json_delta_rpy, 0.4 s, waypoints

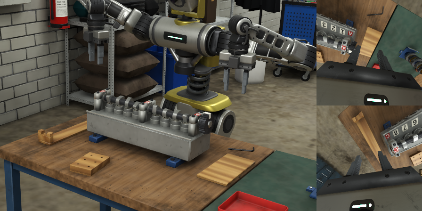R 361 -190 261, 0 -1 -100, 16 99 -1, 50. L 281 405 262, 0 0 -100, -27 96 0, 50. Base. Camera 1694 1295 738, -72 -62 -31, -66 75 4

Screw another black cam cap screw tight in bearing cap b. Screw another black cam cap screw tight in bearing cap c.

{"done": true}
